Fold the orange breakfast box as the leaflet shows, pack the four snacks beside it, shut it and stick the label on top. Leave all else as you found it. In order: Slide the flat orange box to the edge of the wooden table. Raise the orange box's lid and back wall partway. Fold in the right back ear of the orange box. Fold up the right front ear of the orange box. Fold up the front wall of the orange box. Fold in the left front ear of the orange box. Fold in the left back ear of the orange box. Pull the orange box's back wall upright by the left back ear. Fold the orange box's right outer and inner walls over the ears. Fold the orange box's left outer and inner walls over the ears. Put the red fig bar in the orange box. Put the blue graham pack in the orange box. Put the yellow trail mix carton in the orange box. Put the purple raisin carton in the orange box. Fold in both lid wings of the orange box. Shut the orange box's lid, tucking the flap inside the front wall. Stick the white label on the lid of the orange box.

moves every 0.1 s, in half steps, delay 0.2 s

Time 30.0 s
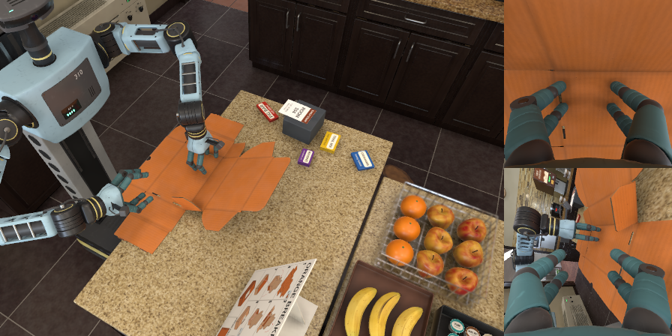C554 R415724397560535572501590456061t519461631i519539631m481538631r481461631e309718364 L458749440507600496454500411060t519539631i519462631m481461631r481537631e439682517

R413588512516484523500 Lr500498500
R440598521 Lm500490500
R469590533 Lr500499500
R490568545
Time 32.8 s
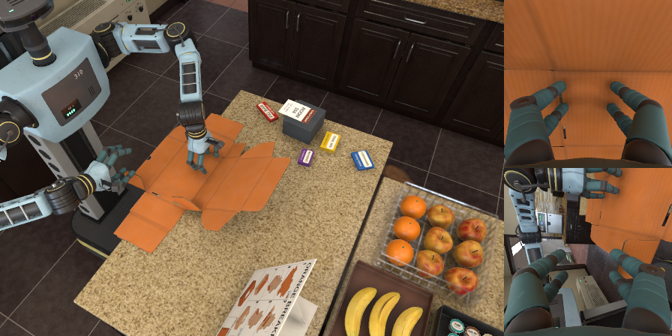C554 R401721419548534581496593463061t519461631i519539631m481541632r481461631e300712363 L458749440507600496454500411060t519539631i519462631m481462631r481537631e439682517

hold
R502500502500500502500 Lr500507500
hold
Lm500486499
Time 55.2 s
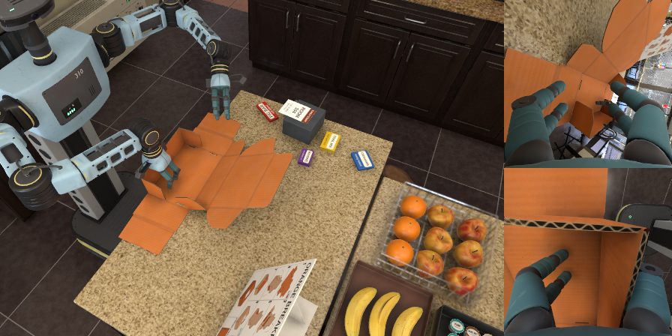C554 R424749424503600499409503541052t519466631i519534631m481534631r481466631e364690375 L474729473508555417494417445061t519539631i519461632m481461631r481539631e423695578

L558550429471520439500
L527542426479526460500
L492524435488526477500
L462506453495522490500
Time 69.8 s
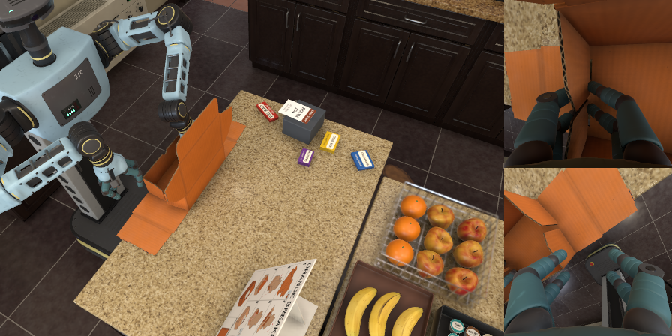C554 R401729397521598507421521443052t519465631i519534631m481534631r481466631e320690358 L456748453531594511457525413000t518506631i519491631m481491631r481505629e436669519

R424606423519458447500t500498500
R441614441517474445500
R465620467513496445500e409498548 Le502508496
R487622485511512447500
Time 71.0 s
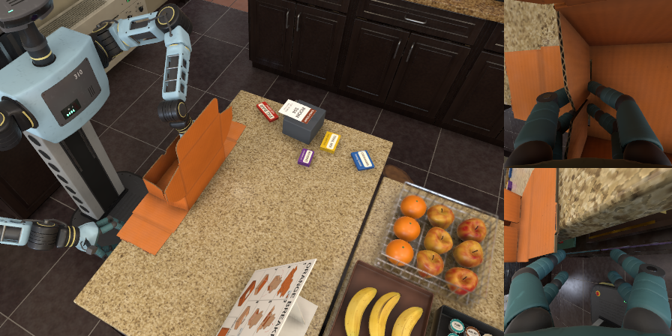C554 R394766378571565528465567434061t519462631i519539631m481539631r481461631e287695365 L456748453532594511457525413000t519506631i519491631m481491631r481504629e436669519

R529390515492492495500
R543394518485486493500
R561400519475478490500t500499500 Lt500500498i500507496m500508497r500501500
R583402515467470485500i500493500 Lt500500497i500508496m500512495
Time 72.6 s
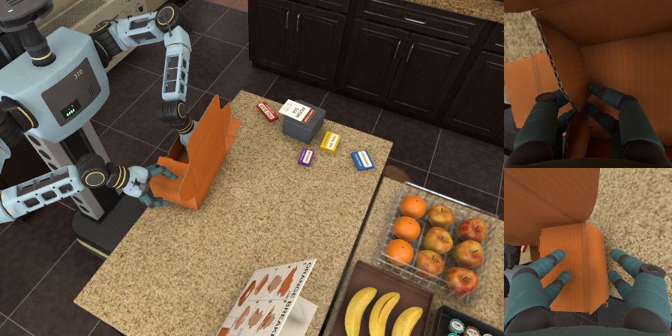C554 R436729401566572520464554424061t518461631i519539631m481539631r481463631e332691359 L456748454532594512457526413000t517507629i519491631m481489631r481503628e436669518

R504506504498502502500r500498500
R502502502
hold
hold
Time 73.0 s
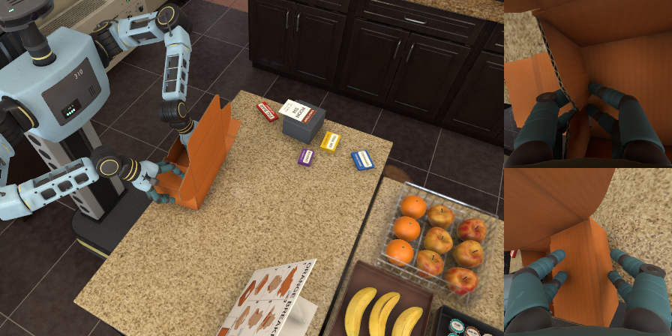C554 R438732403564575515460550423061t518461631i519539631m481539631r481459631e335691360 L456748454531594512457525413000t517507630i519492631m481490631r481503628e436669518

R526508502484488503500t500505500i500495500m500495500r500504500
R548516500465478505500r500505500
R550528502453480508500t500505500i500495500m500495500
R532536505449490508500t500505500i500495500m500495500r500501500e566484526
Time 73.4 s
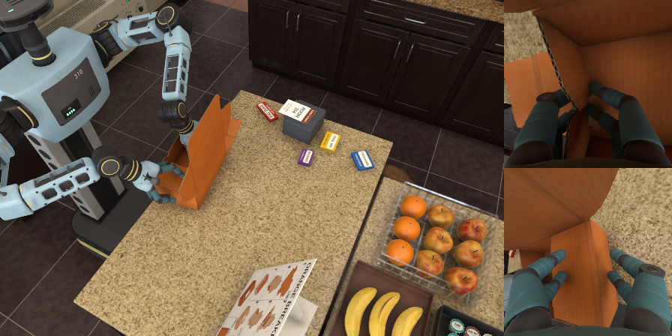C554 R441733403563577513464544418055t518464631i519536631m481536631r481460631e339690361 L456748454531594512457526413000t517507630i519492631m481490631r481503628e436669518

R514536505457498508500t500505500i500495500m500499500r500499500e550482522
R506532503467500511500t500505500i500495500m500501500e540484520
R504526500477500514500t500505500i500495500m500501500e538494519
R504524498482500517500t500505500i500495500m500501500e533496517
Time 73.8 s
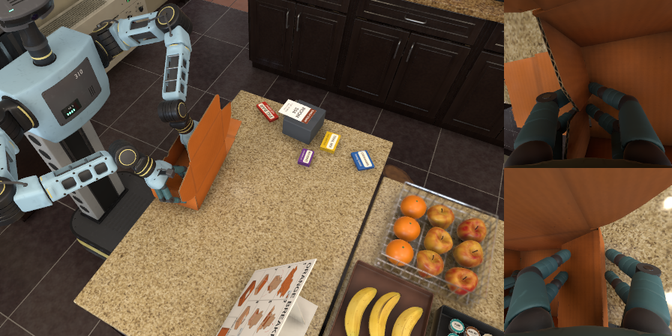C554 R445738403559581496466520408044t518470631i519531631m481534631r481460631e349688365 L456748454531594512457525413000t517507630i519492631m481490631r481503628e436669518

R504520496486500517500t500505500i500495500
R502518496491498515500t500505500i500495500
R500516496493498513500t500499500i500495500
R500516496493500511500t500499500i500495500
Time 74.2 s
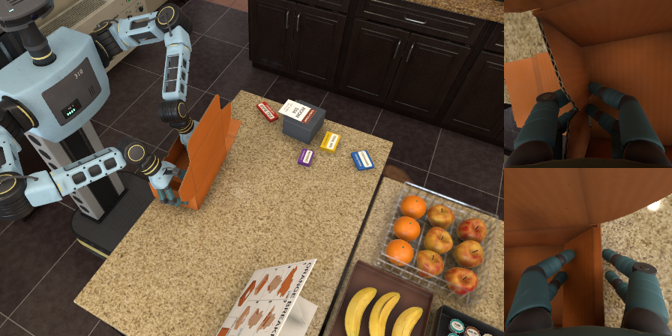C554 R445742402551585490465509407034t518475631i519526631m481534631r481460631e353687368 L456748454531594512457525413000t517507630i519492631m481490631r481503628e436669518

R500514496493500511500i500495500
R501512494493500509500t500506499i500494498m500492499r500508500
R499510494493500507500t500518495i500478492m500474494r500526496
R499508494494500503500t500527489i500466481m500460484r500542487
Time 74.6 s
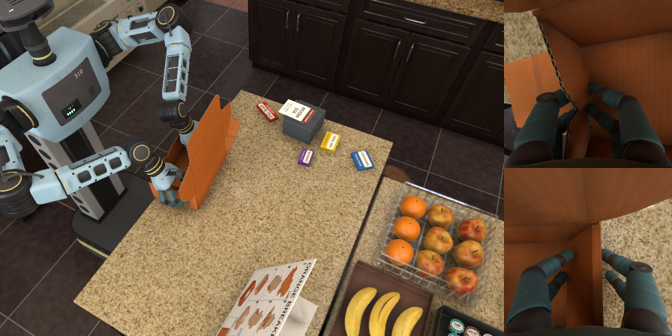C554 R445744402546588487465504406032t519473631i519522631m481534631r481460631e355687369 L456748454531594512457525413000t517507630i519492631m481490631r481503628e436669518

R498506496494500503500t500527487i500464478m500461481r500541483
R498504498494500501500t500521490i500466479m500475487r500529487
R498502498494500503500t500517492r500522490
R500502502494500501500i500474484m500483492r500510496
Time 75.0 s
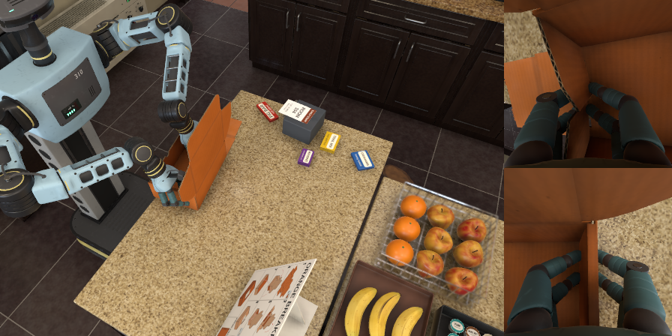C554 R444745399544588483465499406003t519490626i519509626m481510625r481490625e356687369 L456748454531594512457526413000t517507630i519492631m481489631r481502628e436669519

R500500502496500502500
R500500502t500512494r500512495
Rm500484491
hold
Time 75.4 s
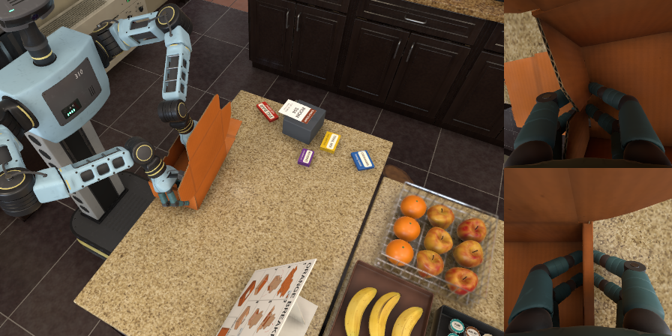C554 R444745399543588481465496406003t519489626i519508627m481508626r481488626e357686370 L456748454531594512457526413000t517507630i519492631m481489631r481503628e436669518

hold
R500500502496500496500t500507497i500482490m500492495r500505498 Lt499496498i500502499m500509496r500504501
R500502504495500490500t500502500i500490495m500500499r500496501
R498502504491498483500t500499501i500495498m500504501r500491503
R498502504492498481500t500497502i500498500m500508503r500489504 Lt500497499r500502501
R498504504492498481500t500502501i500495500m500503502r500500501 L502512504i500505498r500499500
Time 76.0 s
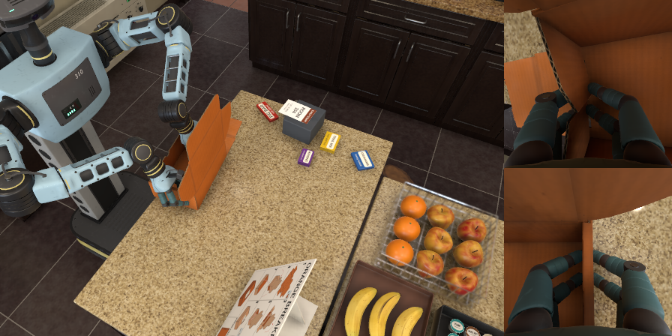C554 R444745399547586479465496406005t519488627i519509627m481510625r481485627e356687369 L456749454532594512457526413000t517506629i519490631m481489631r481504627e436669519

R498508504493498485500t500505501i500493500m500500502r500502500 L502508504i500503499m500506498
R498514504t500505500i500494499m500499500r500503499 L502504504
R498520504i500493499m500499501 L502500502
R498522502t500505499m500499500 L502500502
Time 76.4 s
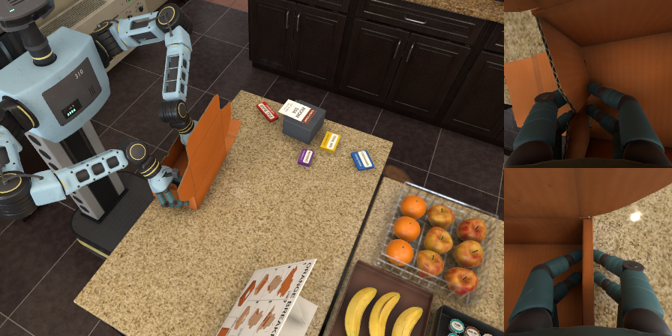C554 R444745399554581476465496406005t519488629i519510629m481513628r481483629e354687368 L456749454532594512457526414000t517506629i519489631m481489631r481504627e436669519

R498524502m500500501r500499501 L502498502
Li500503499m500504499
Rt500503499
Rm500501500
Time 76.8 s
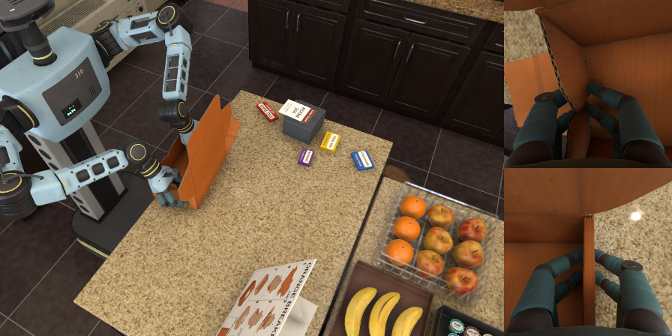C554 R444746399553582477466496406005t519489630i519510630m481512628r481483629e354688368 L456748454532594512457526413001t517506629i519489631m481490631r481505628e436669519

Lr500497499
R500520500r500499500
hold
Rt499507498i500486494m500494498r500506498 Lt500499499i500502499m500502499r500498499
R500516500t499512495i500479489m500486494r500515494 Lt500500499i500501500m500500499r500500499
Rt499513494i500476487m500484493r500517493 L500494500498500500500t500502500i500498500m500498500r500502500
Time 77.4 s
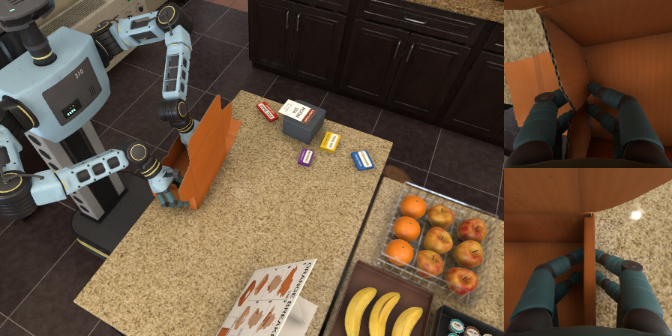C554 R444746399552582477466496406005t519489629i519511630m481513628r481482629e354688368 L456748454532594512457526413001t517506629i519489631m481489631r481505628e436669519

R500514500t500515493i500475487m500485493r500514494 L500482502494498501500t500504500i500495500m500496500r500505500
L502458504486494505500t500512501i500488499m500489500r500513502
L503430508477490508500t501524502i500478499m500478500r500525503
L502410520467488511500t501527502i500476500m500476500r500528503
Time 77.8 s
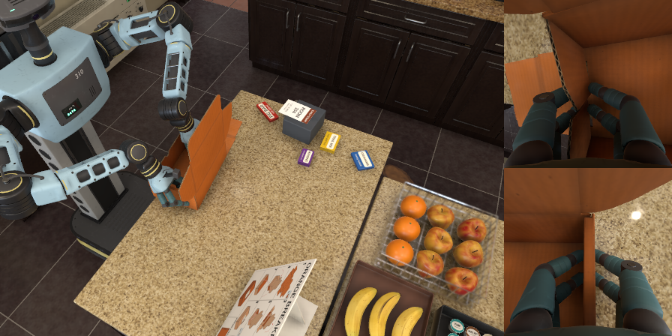C554 R444746399552582477466496406003t519490629i519510630m481509627r481489627e354688368 L456746454531595509458523412010t517511629i519485632m481485631r481510628e436668521

L497404536461488513500t501521501i500482500e492476614
L488420565457488510500
L477448600455492508500r500506500
L469482628455494508500
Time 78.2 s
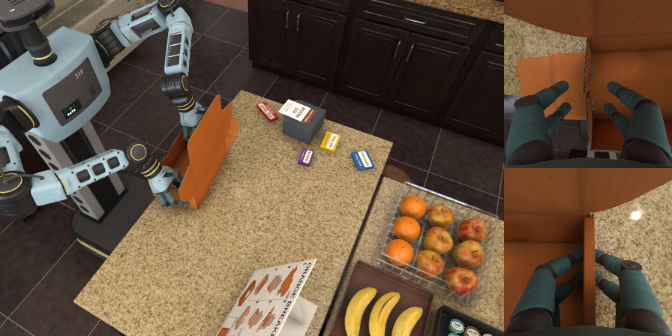C554 R444746399552582477466496406003t519490629i519510630m481509627r481489627e354688368 L456731459526596491463501407058t518537631i519463631m481463631r481536631e434664539

L463512645455498510500
L463540647459500514500
L465566644462502521500r500501500
L470586632464502523500
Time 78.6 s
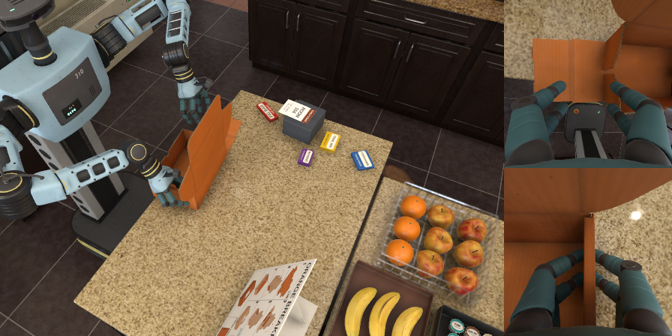C554 R444746399552582477466496406003t519490629i519510630m481509628r481489627e354688368 L450730481522592466466475409061t518538631i519461631m481462631r481538631e424677575

L473600620466502523500
L478614596463498515500
L480624565460490503500e365548548
L489626533459482492500e409506528
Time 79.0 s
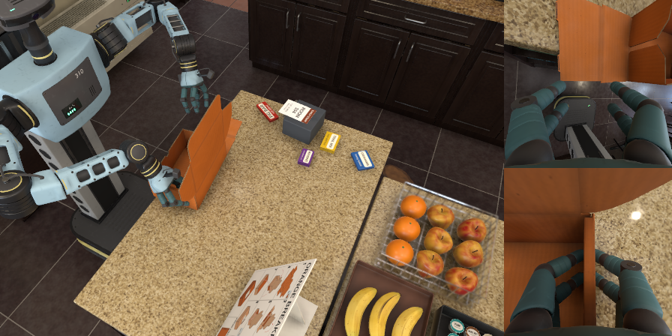C554 R444746399552582477466496406003t519490629i519510630m481509628r481489627e354688368 L446743499512585449469454417061t518538631i519461631m481462631r481538631e405696592

L501616508461478485500e465476513
L519590492469480485500e516474499
L536558481481486488500e553478487
L542522476491492493500e562480483
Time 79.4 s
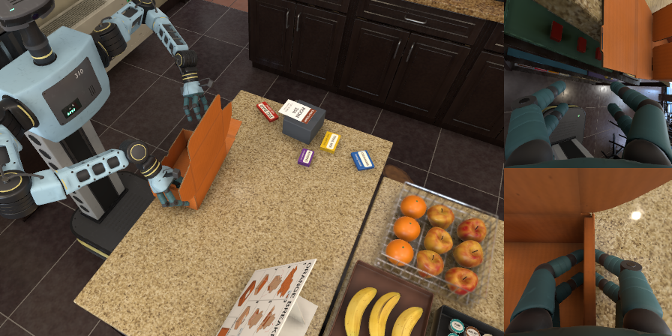C554 R444746399552582477466496406003t519490629i519510630m481509628r481489627e354688368 L445763504520570431473436428061t518539631i519461631m481462631r481538631e387701598

L540488477e545486486
L528456482e516490495
L513426487
L505404486500502498500
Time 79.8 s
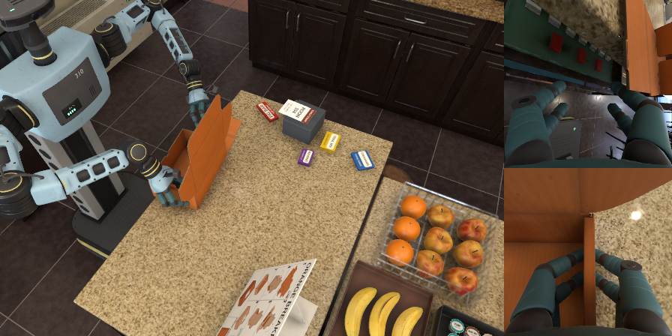C554 R444746399552582477466496406003t519490629i519510630m481509628r481489627e354688368 L452766501526565428474433430061t518538631i519461631m481462631r481538631e396698596

R500514500497500492500 L502392478500504496500
L507392466503510490500
L516396453506516480500
R500514502 L525404440510524473500
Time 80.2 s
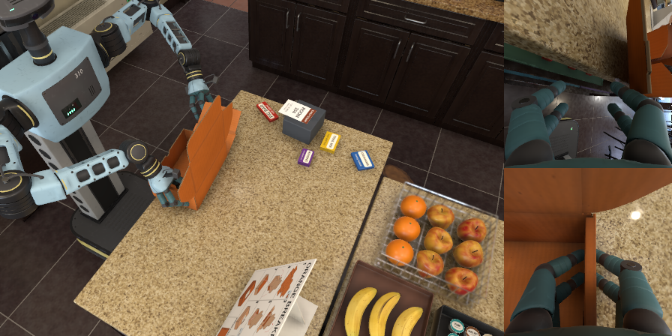C554 R444746399552582477465496406003t519491629i519510631m481509628r481489627e354688368 L453748498526564428471434431061t518538631i519461631m481462631r481538631e393697597

L534412429511530467500
L537422419511530467500
L536432411508524473500
L529446402505512486500t501501500
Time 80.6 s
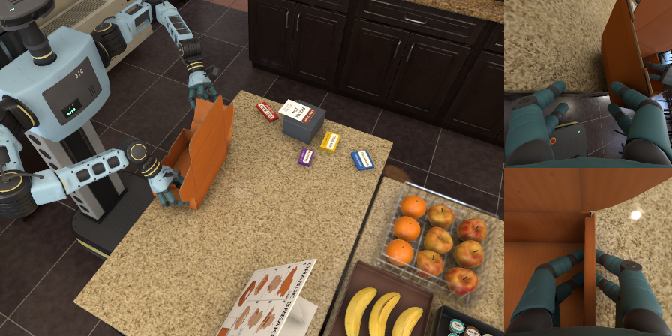C554 R444746399552582477465496406003t519491629i519510631m481509628r481489627e354688368 L458735489526564428453444432061t518538631i519461631m481462631r481538631e401695594

L521460395500496502500
L512480389499480516500e590464411
L502498386500468526500t500501500e585458403
L493516391506464527500
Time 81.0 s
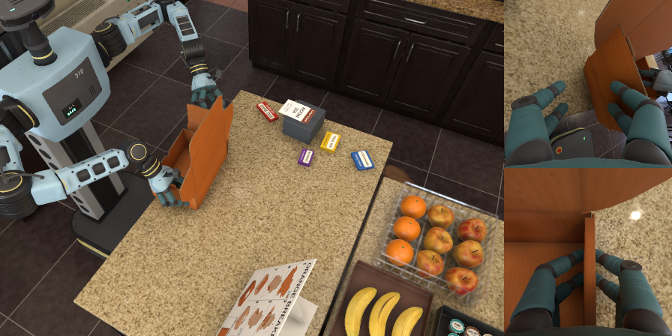C554 R444746399552582477466496406003t519491629i519510631m481509628r481489627e354688368 L463726473526565429446449434061t519539631i519461631m481462631r481538631e417691584

L490530405512468519500t499500500
L490534425515476509500r500505501
L492530449514486503500r500506501
L494520473510492499500
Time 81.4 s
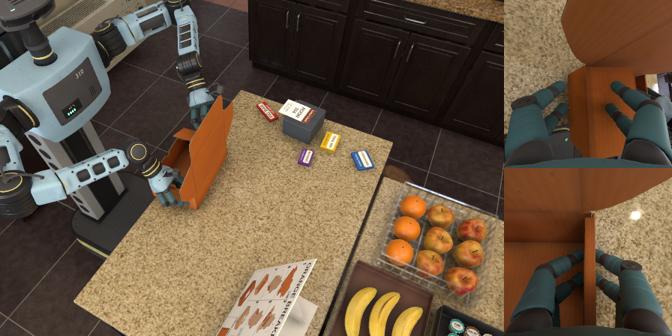C554 R444746399552582477466496406003t519490629i519510631m481509628r481489627e354688368 L463729454529572437467446422062t519539631i519461631m481462631r481537631e433683563

hold
hold
hold
L500502498
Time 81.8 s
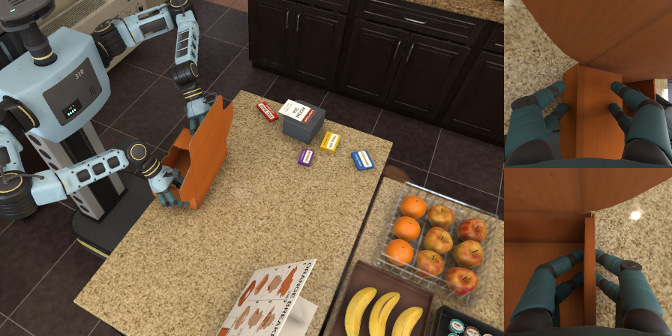C554 R444746399552582477466496406003t519490629i519510631m481509628r481489627e354688368 L462732451531575442470449419062t518539631i519461631m481462631r481540631e435682558

hold
L500504498502500498500t500495500i500505500m500505500r500496500
L500508496513498489500
L501516492526498480500t500495500m500505500r500495500
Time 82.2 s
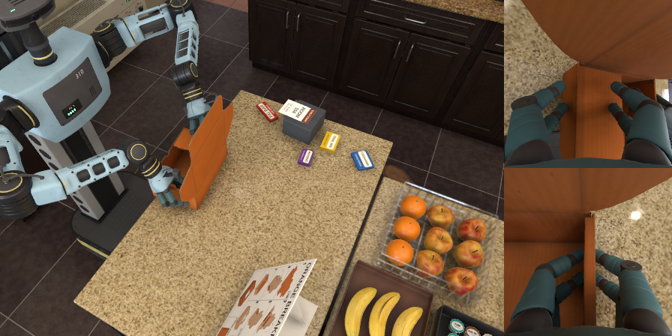C554 R444746399552582477466496406003t519490629i519510631m481509628r481489627e354688368 L462732451531575442470450419061t518539631i519461631m481462631r481540631e435682558

L501526490536496473500t500495500i500505500m500505500r500500499
L501534490541496471500t500495500i500505500m500499500r500501500
L501534492538498477500t500495500i500505500m500499500
L500532496533500485500t500495500i500505500
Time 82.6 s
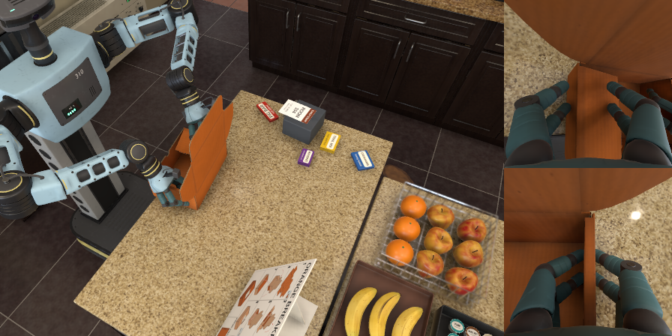C554 R444746399552582477466496406003t519490629i519510631m481509628r481489627e354688368 L462735450540579453466465413050t518533631i519467631m481467631r481538631e437681553

L502526498527500494500t500495500i500505500
L504524500522500500500t500495500i500506500
L504520502520500504500t500495500i500506500
L504518504518500506500t500495500i500506500
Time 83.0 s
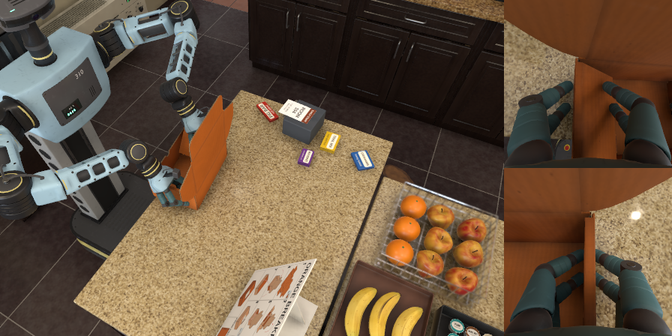C554 R444746399552582477466496406003t519490629i519510631m481509628r481489627e354688368 L463740450547583468464485408038t518527631i519472631m481465631r481541631e439678543

L503516506516502505500t500499500i500502499m500502500r500498500e500490478
L503516506514502505500t500495499i500509498m500510499r500490500e500492480
L503514506512500503500t500494498i500509497m500511498r500489499e501498486
L503512506510500503500i500509497m500510498r500490499e501502488
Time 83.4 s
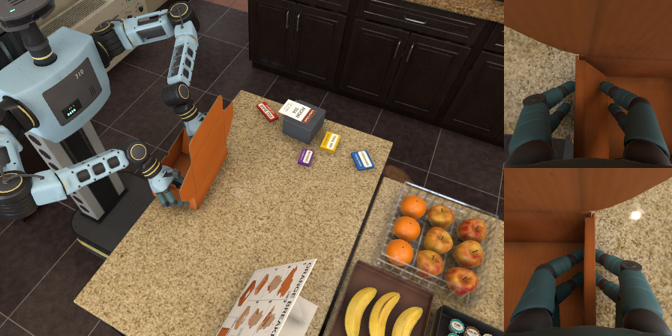C554 R444746399552582477466496406003t519490629i519510631m481509628r481489627e354688368 L463743451544587477464493407030t518523631i519477631m481467631r481538631e439677538

L501510506508500501500t500493499i500510498m500509499r500491499
L501508506506500499500t500493499i500510498m500508499r500492499
L501506506506500499500t500492499i500510498m500508499r500492499
L503508508506500499500t500490498i500512497m500508498r500492498
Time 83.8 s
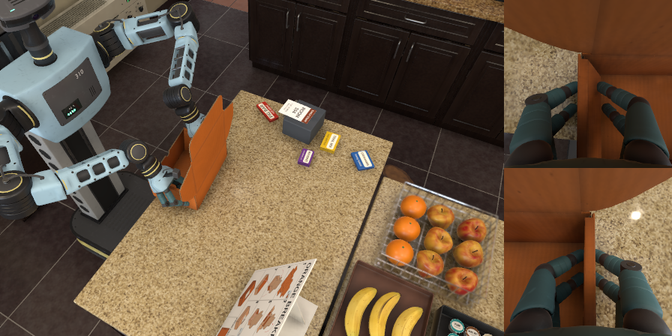C554 R444746400552582477466496406003t519490629i519510631m481509628r481489627e354688368 L464744452543588481464498407019t519519630i519483629m481478629r481528630e439677536

L503508508508500499500t500489497i500513496m500507498r500492498
L505510510508500499500i500514495m500506498r500491497
Lt500488496i500514494m500506498r500490497
Lt499487496i500515494m500506498r500488497
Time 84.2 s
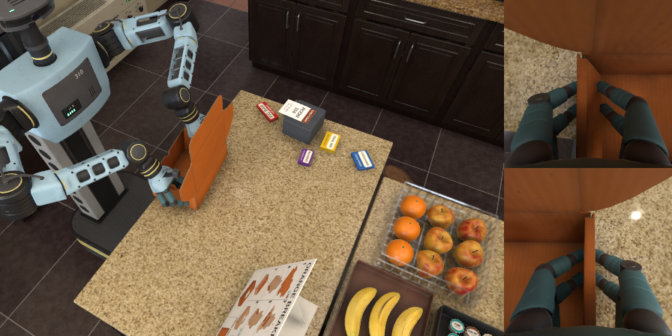C554 R444746399552582477466496406003t519490629i519510631m481509628r481489627e354688368 L464744452545588484464502407017t519518630i519485630m481484628r481525630e439677535

Lt499487495i500516493m500507497r500487496
Lt499486495i500518493m500508497r500486496
Lt500485494i500519492m500509496r500484495
Lt500484494i500520491m500510496r500483495
Li500521490m500512495r500482494
hold
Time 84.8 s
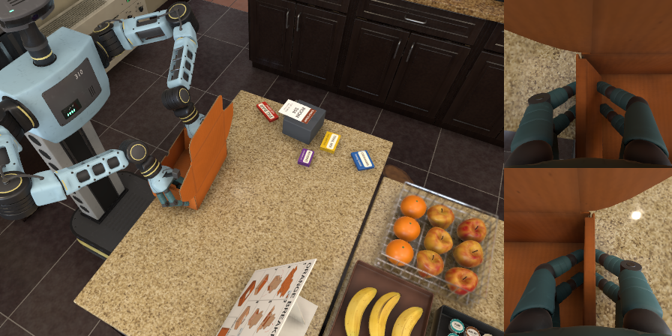C554 R444746399552582477466496406003t519490629i519510630m481509628r481489627e354688368 L464745452545588485463502407016t519518630i519485630m481485628r481525629e439677535

Lt499482493i500523489m500514494r500480493
Li500524489r500479493
Lt499481492i500525487m500516493r500478492
Lt500484494i500521490m500511495r500482494
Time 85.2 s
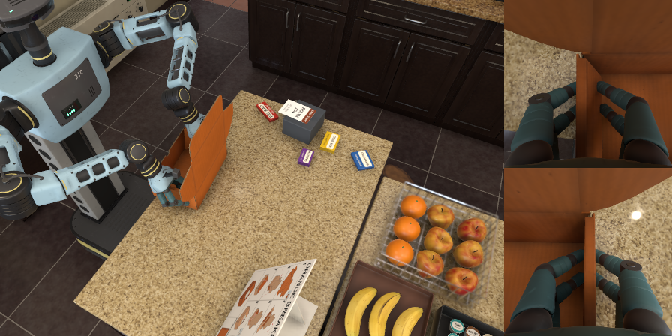C554 R444746399552582477466496406003t519490629i519510630m481509628r481489627e354688368 L464745452545588485463502407016t519517630i519485630m481486628r481524629e439677535

L503510508504498502500t500488496i500515494m500505498r500489497
L501512508504498504500t500493499i500510497m501500500r500497500
L499514506505498506500t499495500i500506498m500497501r500501501
L499516506505500508500t499497500i500504499m500495501r500503501
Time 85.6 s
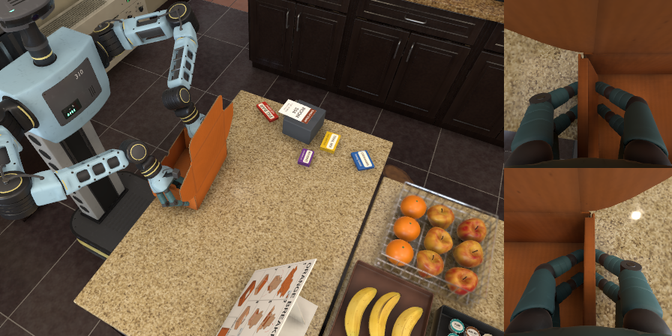C554 R444746399552582477466496406003t519490629i519510631m481509628r481489627e354688368 L464745453545588485464503407012t519515629i519487629m481487628r481520629e439677535

L499518506505500508500t499497500i500502500m500495502r500504501
Lt500497499i501501500m500495501r500504500
Li501500500m500496501
Lt500497499r500502500
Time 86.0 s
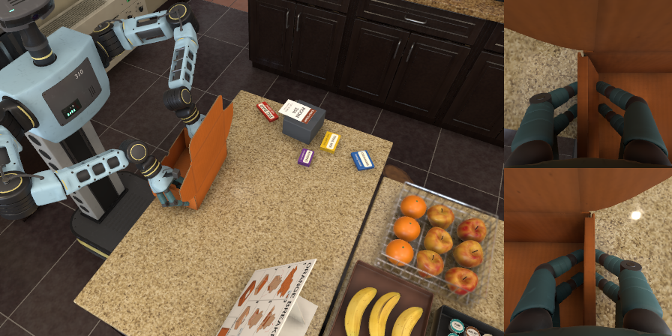C554 R444746399552582477466496406003t519490629i519510630m481509628r481489627e354688368 L464746453542590487464504407015t519518630i519486630m481483629r481524630e439677534

L502506504502498502500i501500500m500497501r500502501
Lt499497500i501501500
Li501500500
Lt499494499i501504499m500503499r500497499
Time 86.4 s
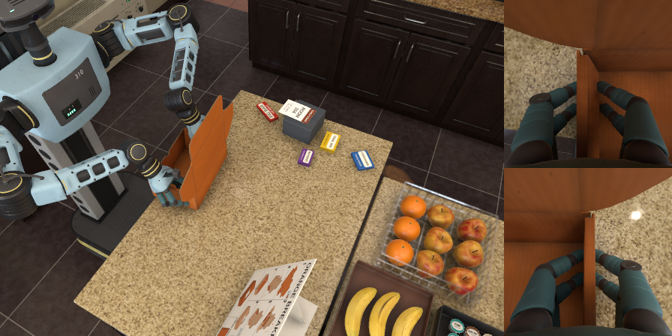C554 R444746399552582477466496406003t519490629i519510631m481509628r481489627e354688368 L464746453541590488464504407016t519518630i519486630m481479630r481527630e439677534

Lt500485495i500518492m500517494r500482495
Lt500476489i500531482m500531485r500468487
Lt500472485i500535476m500533481r500466483
Lm500524485r500471485
Lt500480489m500520487r500482491
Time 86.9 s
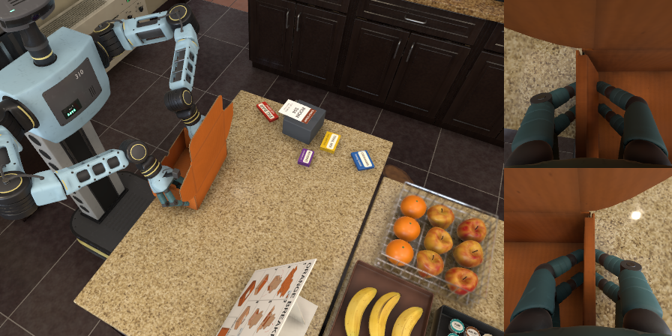C554 R444746400552582477466496406003t519490629i519510631m481509628r481489627e354688368 L464747453541590489464505407005t519512628i519491628m481491626r481514627e439677534

Lt500485493i500524485m500513493r500490496
Lt500487494i500522486m500511494r500492497
Lt500484492i500526483m500515492r500488495
Lt500481490i500529480m500519489r500483492
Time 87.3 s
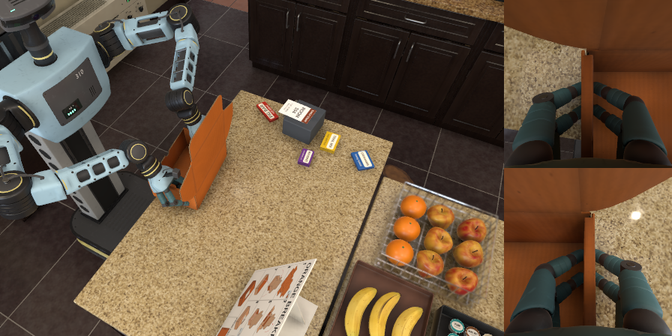C554 R444746400552582477466496406003t519490629i519510631m481509628r481489627e354688368 L464747454541591489464504407003t519511628i519492628m481492626r481512627e439677534

Lt500480489i500530478m500520487r500482490
hold
Lr500482491
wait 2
L498498500496500496500t500485493i500523486m500513493r500490496
L498498500495500490500t500491496i500516491m500506497r500499499
L498496502493502483500t500494498i500511495m500501500r500504502
L498494502492502479500t500496498i500508496m500497501r500507502
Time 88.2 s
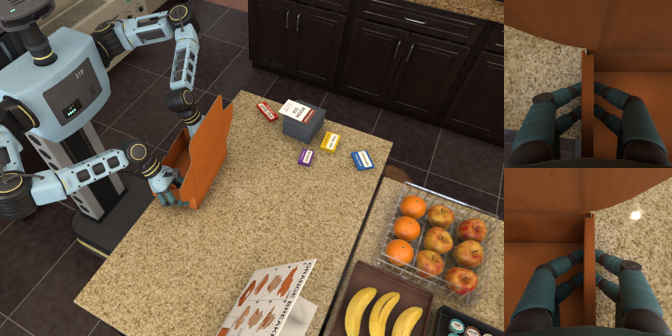C554 R444746400552582477466496406003t519490629i519510630m481509628r481489627e354688368 L464747454543590487464504407003t519511628i519492628m481492626r481513627e439677534

L498496502492502477500t500497499i500506497m500495502r500508503
L498498502490500477500t500499500i500502499m500491503
L498502502492500481500t500503501i500498500m500489503r500509501
L498508500495500486500i500498501m500490503r500508501
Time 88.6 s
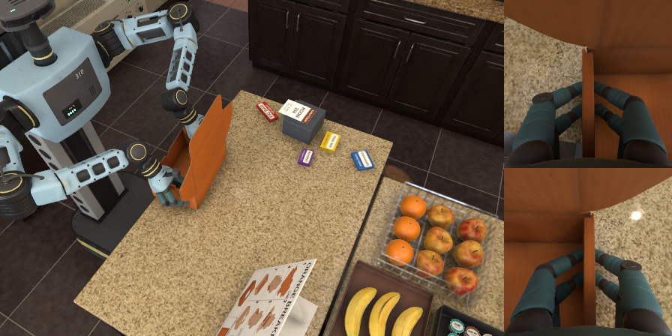C554 R444746400553582477466496406003t519490630i519510630m481509628r481489627e354688368 L464746454552584483464504407006t519512629i519490628m481488627r481520629e439677536

L498516502t500498500i500503499m500498501r500502500
L498522502499500494500t500495500i500504500m500502500r500498500
L500524502m500504500r500496500
Li500505499m500504499r500496499
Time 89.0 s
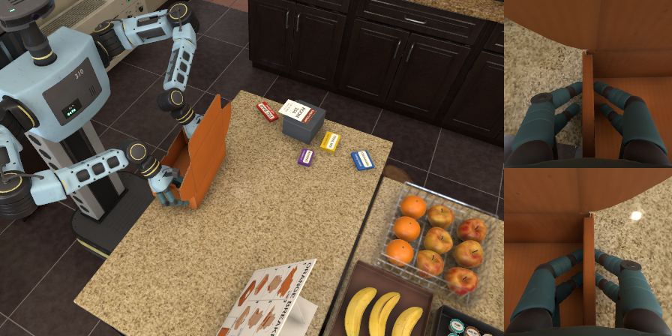C554 R444746400553582477466496406003t519490630i519509630m481509628r481489627e354688368 L464746454555581482464504407007t519513630i519489629m481481630r481525630e439677536

Lt500496499i500506498m500504499r500496499
Lt500495499i500507498m500504499r500496499
L502522502
hold
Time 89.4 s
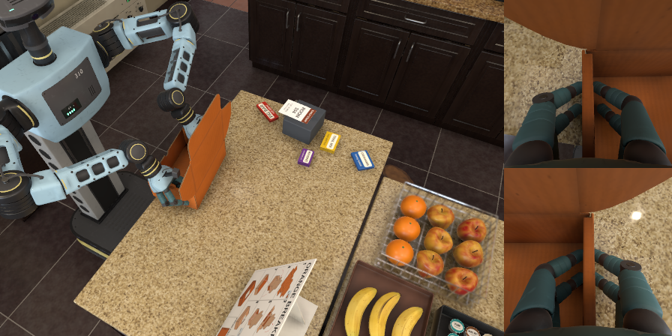C554 R444746400553582478466496406003t519490630i519509630m481509628r481489627e354688368 L464746454554582482464503407006t519511630i519489630m481485629r481521629e439677536

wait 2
R502512498 L502518502499500492500t500492497i500512495m500506498r500494499
R502510498496502496500t500514494i500477488m500487494r500510496 L502516502499500494500t500488494i500519491m500513495r500487496
R502506500 L502512500498500496500t500487494i500520490m500513494r500486495
R504502500498502498500 L504506498498500496500t500485494i500522490m500512495r500488496
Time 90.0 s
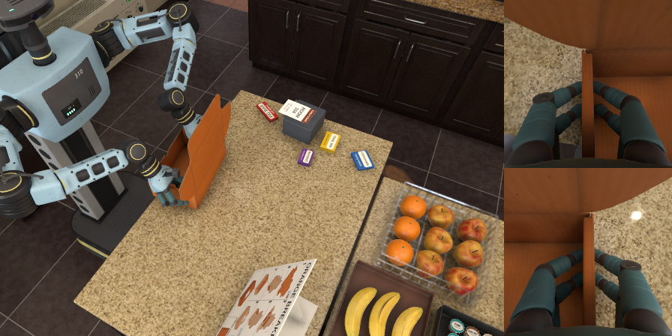C554 R444746400553582478466496406003t519490630i519509630m481509628r481489627e354688368 L464746454554582482464503407004t519510630i519490630m481489628r481517629e439677536

R513500493498504498500i500478488m500488494r500509496 L513504491498502498500r500491496
R526500482498508498500 L526500482498504498500
R543500468498514498500 L545500466498508498500
R552500456498518498500 L560500455500512498500
